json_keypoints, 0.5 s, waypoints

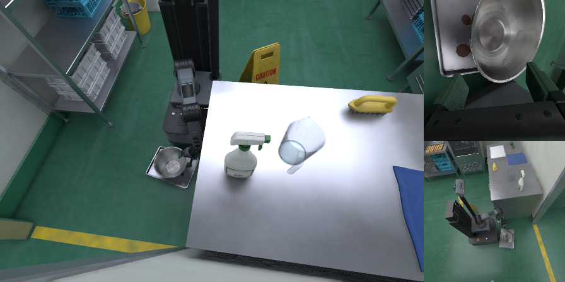R 420 -3 211, 9 -58 -81, 15 -80 58, 94. Camera 941 308 1551, -45 -9 -89, -13 99 -4
{"arm": {"points": [408.4, 66.3, 308.6, 411.6, 42.7, 177.9, 428.1, -48.3, 244.3]}}

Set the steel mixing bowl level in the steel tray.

{"done": true}
